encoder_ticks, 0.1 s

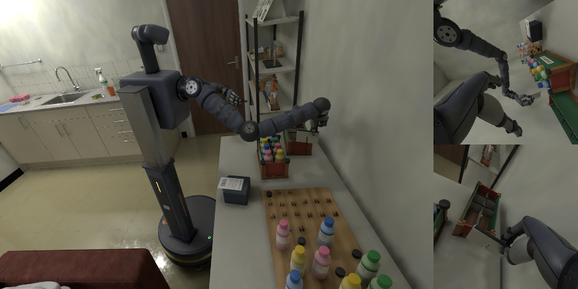R joints -29 55 69 67 79 -83 -55, 251 -756 992, 3 0 -100, 100 -1 3, 0, tips 15 38 123, 24 51 125, 6 51 125, -10 43 56, -22 42 51. L joints 74 -13 -95 54 -14 59 11, 387 -333 1074, -4 -96 -28, 98 1 -18, 96, tips 15 12 123, 21 -106 124, 4 -106 125, -13 -107 122, -28 -104 102. Torso joints 772. Base. Camera -756 -765 1572, 73 42 -54, 42 -90 -13
1717,2673,2837,2808,2947,1105,1426,0,15,38,123,24,51,125,6,51,125,-10,43,56,-22,42,51,2888,1897,968,2666,1889,2717,2171,96,15,12,123,21,-106,124,4,-106,125,-13,-107,122,-28,-104,102,772,0,0,2048

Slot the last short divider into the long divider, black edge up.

1780,2713,2740,2797,2978,1108,1411,0,23,84,91,16,26,110,3,25,106,-10,43,56,-21,41,52,2888,1897,968,2666,1889,2718,2171,96,15,12,123,21,-106,124,4,-106,125,-13,-107,122,-28,-104,102,772,0,0,2048
